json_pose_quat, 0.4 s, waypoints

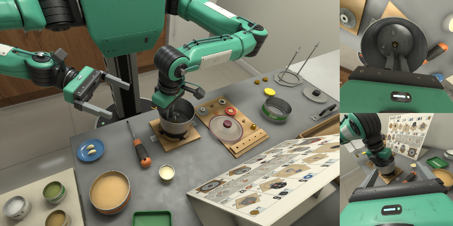R 510 -168 182, 63 73 -26, 76 -65 0, 110. L 537 -18 70, 0 0 -100, 45 -89 0, 15. Base. Camera 906 -230 550, -58 35 -74, 46 89 6
{"right": {"position": [0.510, -0.168, 0.182], "rotation": [0.253, -0.721, -0.331, -0.554], "gripper": 0.110}, "left": {"position": [0.537, -0.018, 0.070], "rotation": [0.000, -0.973, -0.231, 0.002], "gripper": 0.015}, "base": [0.000, 0.000, 0.000]}

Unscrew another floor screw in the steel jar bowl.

{"right": {"position": [0.510, -0.167, 0.182]}, "left": {"position": [0.536, -0.020, 0.063], "rotation": [0.002, -0.975, -0.224, 0.002]}}
